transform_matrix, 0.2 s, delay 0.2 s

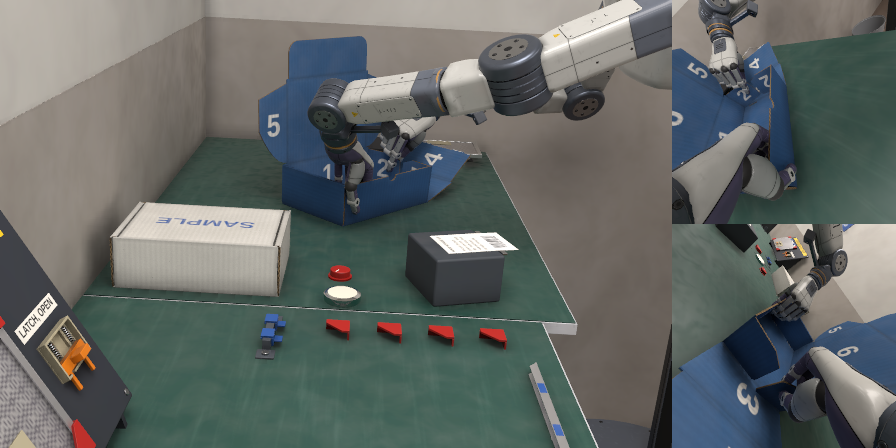R 529 -215 50, 38 -3 -93, 56 80 21, 0, tips 9 44 121, 17 54 126, 6 45 63, -10 43 56, -22 42 51. L 608 31 33, 5 8 -100, 39 92 9, 8, tips 22 -42 120, 19 -71 125, 4 -60 123, -12 -63 120, -27 -63 108. Camera 615 1524 520, 2 -94 -33, -100 -3 5
right matrix: -0.738 0.559 0.379 0.529 0.595 0.803 -0.026 -0.215 -0.319 0.206 -0.925 0.050; gripper: 0.000; thumb: 0.009 0.044 0.121; index: 0.017 0.054 0.126; middle: 0.006 0.045 0.063; ring: -0.010 0.043 0.056; little: -0.022 0.042 0.051
left matrix: -0.918 0.393 0.046 0.608 0.396 0.915 0.076 0.031 -0.012 0.088 -0.996 0.033; gripper: 0.008; thumb: 0.022 -0.042 0.120; index: 0.019 -0.071 0.125; middle: 0.004 -0.060 0.123; ring: -0.012 -0.063 0.120; little: -0.027 -0.063 0.108

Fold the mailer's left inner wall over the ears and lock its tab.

right matrix: -0.823 0.423 0.379 0.536 0.466 0.884 0.025 -0.224 -0.324 0.198 -0.925 0.047; thumb: 0.015 0.070 0.107; index: 0.023 0.022 0.108; ring: -0.010 0.044 0.055; little: -0.021 0.041 0.052
left matrix: -0.965 0.261 0.027 0.571 0.263 0.960 0.101 0.036 0.001 0.105 -0.995 0.030; gripper: 0.000; thumb: 0.015 -0.058 0.113; index: 0.020 -0.046 0.118; middle: 0.004 -0.054 0.122
